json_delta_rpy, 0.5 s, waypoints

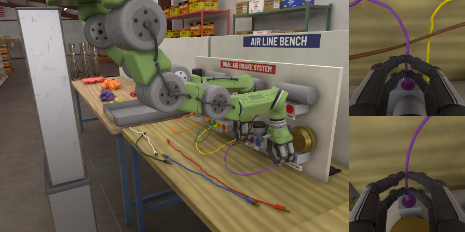R 636 -151 886, 17 -3 -99, 11 99 -1, 3, tips 19 -10 145, 18 8 145, -18 9 144, -18 -8 145. L 636 77 899, -2 0 -100, 9 100 0, 0, tips 19 4 147, 18 -7 148, -18 -8 149, -18 9 149. Base. Camera -131 -816 1360, 41 87 -28, 90 -44 -4

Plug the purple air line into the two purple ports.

{"right": {"position": {"x": -6.3, "y": -0.5, "z": 0.6}, "rotation": {"roll": 0.2, "pitch": -0.7, "yaw": -0.2}, "grip": 0.00, "thumb": {"thumb_x": 0.0, "thumb_y": 14.9, "thumb_z": -7.0}, "index": {"index_x": 0.0, "index_y": -20.0, "index_z": -10.3}, "middle": {"middle_x": 0.0, "middle_y": -20.2, "middle_z": -10.1}, "ring": {"ring_x": 0.0, "ring_y": 19.3, "ring_z": -9.3}}, "left": {"position": {"x": -2.8, "y": -0.4, "z": -1.0}, "rotation": {"roll": 0.0, "pitch": -0.3, "yaw": 0.0}, "thumb": {"thumb_x": -1.0, "thumb_y": -18.9, "thumb_z": -10.9}, "index": {"index_x": 0.0, "index_y": 29.5, "index_z": -17.5}, "middle": {"middle_x": 0.0, "middle_y": 31.4, "middle_z": -18.5}, "ring": {"ring_x": 0.0, "ring_y": -31.4, "ring_z": -18.5}}, "base": {"forward": 1.1, "left": 0.0, "turn_left": 0.0}}
